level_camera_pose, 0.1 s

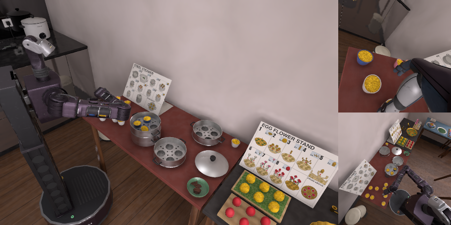R -427 912 1212, 1 100 -1, -20 1 98, 78, tips 13 -6 104, 20 85 105, 5 85 105, -9 34 56, -18 33 50. Base. Camera 1044, 3 61 79, 100 -4 0
R393728553501600499480501598078t500500500i500500500m500500500r500500500l500500500 B500500500

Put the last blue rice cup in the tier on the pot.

R382730559500600500475500597079
